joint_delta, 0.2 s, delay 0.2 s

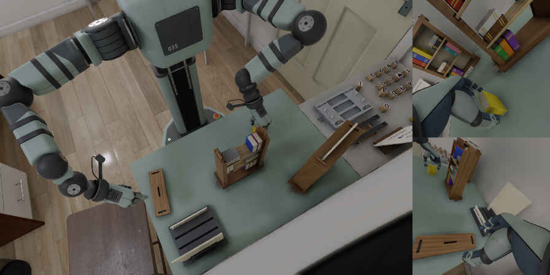R joints 110 79 52 95 38 -28 -96, 441 -358 142, -17 25 -95, 81 58 1, 37, tips 13 5 105, 12 73 106, 5 37 62, -8 34 56. L joints 94 21 48 125 71 53 28, 401 154 52, 0 1 -100, -98 -20 0, 37, tips 13 -5 105, 13 -74 106, 5 -36 62, -8 -34 55. Torso joints 778. Base. Camera 748 -182 891, -44 14 -89, 46 88 -9

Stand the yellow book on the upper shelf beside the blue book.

R500500500500500500500499i500500500m500500499r500500499 L498502502500502500500492t500494500i500503500m500500500r500500500 B500500500
